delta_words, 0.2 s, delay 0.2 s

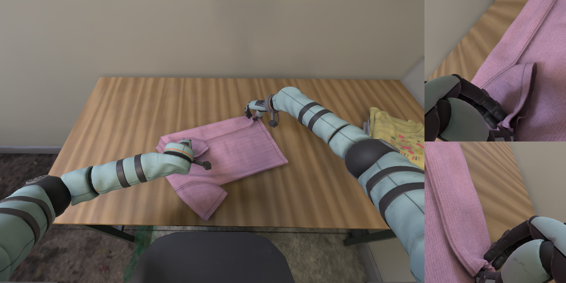R 165 600 523, 1 99 12, -78 -7 62, 13, tips 13 27 104, 18 52 105, 4 52 105. L -85 599 337, -1 100 4, 7 4 -100, 12, tips 12 -27 105, 18 -51 105, 3 -52 105. Base. Head 0 52. Camera 616, 0 83 56, 100 0 0

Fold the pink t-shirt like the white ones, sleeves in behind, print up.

R right 3 near 3 open 12t499494500i500507501m500508500 L down 1 near 3 tipaway 0 open 8t500505500i500495500m500496500 E499500
